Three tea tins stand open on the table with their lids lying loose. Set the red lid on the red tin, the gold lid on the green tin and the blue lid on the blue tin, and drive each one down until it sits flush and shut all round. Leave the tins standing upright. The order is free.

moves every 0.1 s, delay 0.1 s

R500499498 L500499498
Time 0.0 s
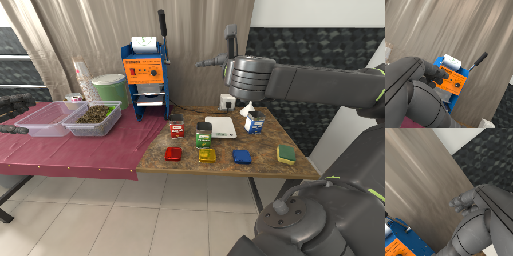C535 R515524367432514572572493569080t513490603i518589604m503590605r489590602l476588586e599531302 L407544323586516549540539417081t513510603i518411604m503411605r489410602l476412586e400596231

hold
Ri501500500r500491501l500498501
Rm501500500r500464495l502480506
Ri502500500m502500500r502447473l505455497
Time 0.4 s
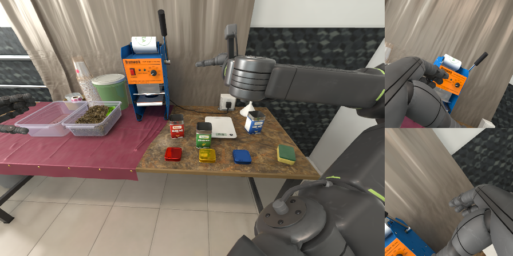C535 R515524367432514572572493569080t513490603i518589604m503590605r489588603l476587586e599531302 L407544323586516549540539417081t513510603i518411604m503411605r489410602l476412586e400596231

Rr502457456l506449473 L500500499
Rr502481463l503469461
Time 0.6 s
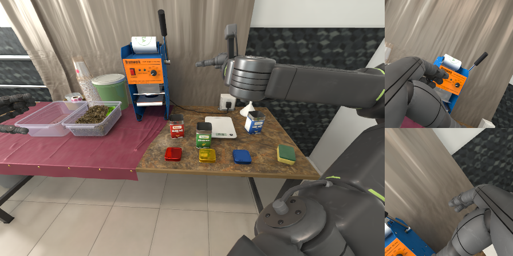C535 R515524367432514572572493569080t513490603i519589604m504590605r489552595l478565591e599531302 L407544323586516549540539417081t513510603i518411604m503411605r489410602l476412586e400596230

Rl502490471
hold
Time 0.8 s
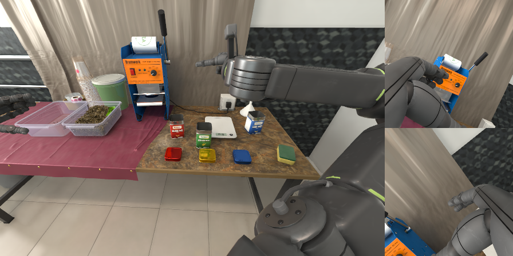C535 R515524367432514572572493569080t513490603i520589604m505590605r491533563l482532564e599531302 L407544323586516549540539417081t513510603i518411604m503411605r489410602l476412586e400596231

Rr500500496l501500495
R498504500502497496500r500500498l500500498e501497496
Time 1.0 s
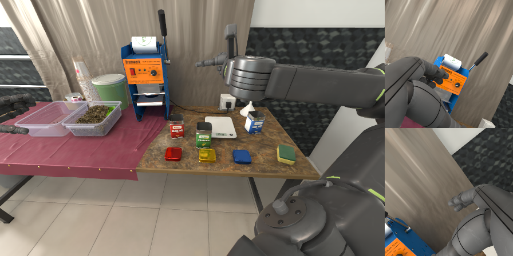C535 R515524367432514572572493569080t513489603i520589604m505590605r491533559l482532554e599531302 L407544323586516549540539417081t513510603i518411604m503411605r489410602l476412586e400596231

R495513501504493491500r500500498l500500498e503497492
R492520502505490485500l500500499
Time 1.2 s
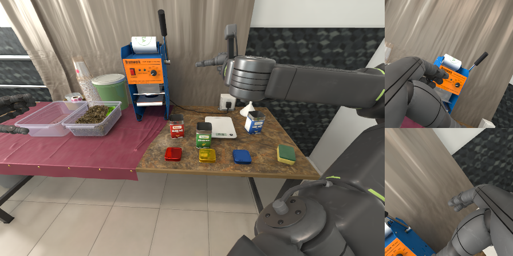C535 R515524367432514572572493569080t513489603i520589604m505590605r491533557l482532552e599531302 L407544323586516549540539417081t513510603i518411604m503411605r489410602l476412586e400596231

R491525502506488482500
R490526502506487481500
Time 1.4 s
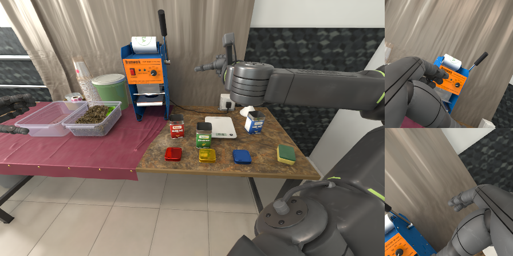C535 R513527368430517569567485573080t513489603i520589604m505590605r491533556l482532551e600530300 L407544323586516549540539417081t513510603i518411604m503411605r489410602l476412586e400596231

R490526503506486481500
R489526503506486481500
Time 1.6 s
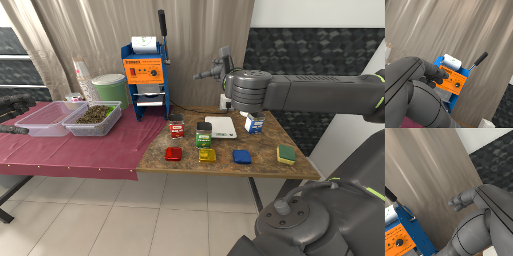C535 R512532368427523564560475576080t513489603i520589604m505590605r491533556l482532551e600530299 L407544323586516549540539417081t513510603i518411604m503411605r489410602l476412586e400596231

R489526502506486481500
R489526502506487481500
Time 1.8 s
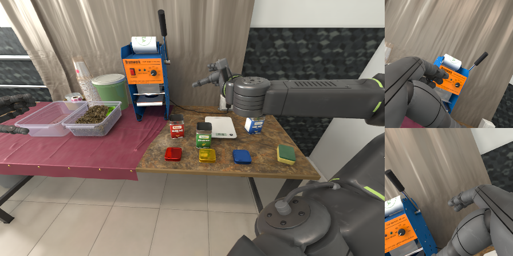C535 R510535369425527561553469579080t513489603i520589604m505590605r491533556l482532551e601531298 L407544323586516549540539417081t513510603i518411604m503411605r489410602l476412586e400596231

R490526502506487481500e503516507
R489526503506487481500e506530513
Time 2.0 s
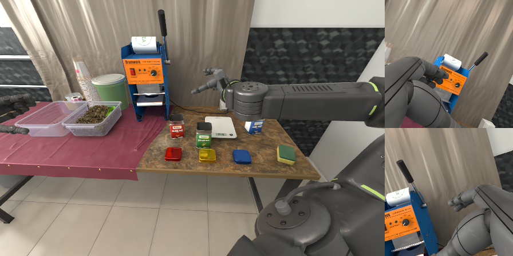C535 R508541369424535555540459582080t513489603i520589604m505590605r491533556l482532551e601531298 L407544323586516549540539417081t513510603i518411604m503411605r489410602l476412586e400596231

R489525503506486482500e505537515
R488525503507486482500e503531514
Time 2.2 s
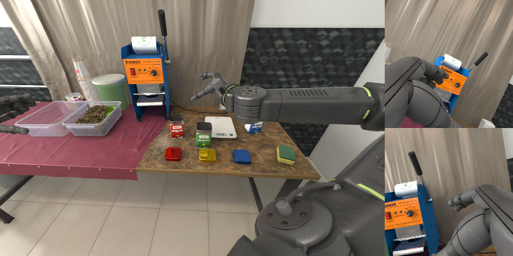C535 R506546370424542550529453583080t513489603i520589604m505590605r491533556l482532551e602534299 L407544323586516549540539417081t513510603i518411604m503411605r489410602l476412586e400596231

R487525502507486482500e500524513
R487526501507486481500e497516512 L500499498
